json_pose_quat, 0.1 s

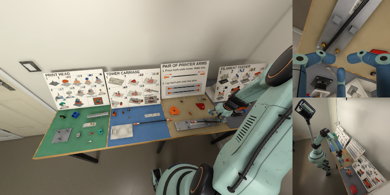R 334 -357 61, 14 -12 -98, 99 5 14, 26, tips 0 -21 133, 19 10 133, -18 10 133. Base. Head -8 50. Camera 46 200 696, 64 -9 -77, -14 -99 0
{"arm": {"position": [0.334, -0.357, 0.061], "rotation": [0.094, 0.690, 0.717, 0.004], "gripper": 0.026, "thumb": [0.000, -0.021, 0.133], "index": [0.019, 0.010, 0.133], "middle": [-0.018, 0.010, 0.133]}, "base": [0.000, 0.000, 0.000], "head": [-0.138, 0.873]}

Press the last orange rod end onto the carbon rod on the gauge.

{"arm": {"position": [0.360, -0.308, 0.065], "rotation": [0.122, 0.646, 0.753, 0.008], "gripper": 0.025, "middle": [-0.019, 0.010, 0.132]}, "head": [-0.135, 0.874]}
